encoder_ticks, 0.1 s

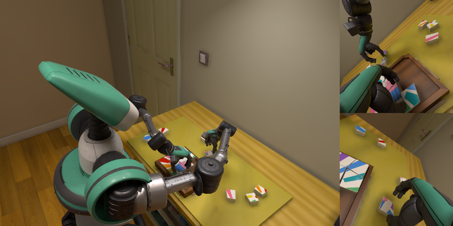R joints 85 6 -88 52 107 -56 -45, 572 97 78, 1 0 -100, 14 99 0, 47, tips 15 16 124, 23 77 126, 6 78 125, -10 40 66, -21 39 59. L joints 75 35 -88 135 35 -101 97, 357 28 92, 0 0 -100, -100 -6 0, 50, tips 15 -16 124, 23 -80 125, 7 -81 125, -10 -40 65, -21 -39 59. Torso joints 284. Base. Camera -35 -703 947, 35 76 -55, 90 -43 -2
3018,2120,1045,2644,3262,1415,1539,47,15,16,124,23,77,126,6,78,125,-10,40,66,-21,39,59,2902,2448,1044,3587,2444,897,3156,50,15,-16,124,23,-80,125,7,-81,125,-10,-40,65,-21,-39,59,284,0,0,2048

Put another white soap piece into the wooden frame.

2994,2110,1045,2626,3254,1428,1523,44,15,19,124,23,74,126,6,75,125,-10,40,66,-21,39,59,2918,2599,1065,3586,2483,1085,2965,50,15,-15,124,23,-80,125,7,-80,125,-10,-40,66,-21,-39,60,284,0,0,2048
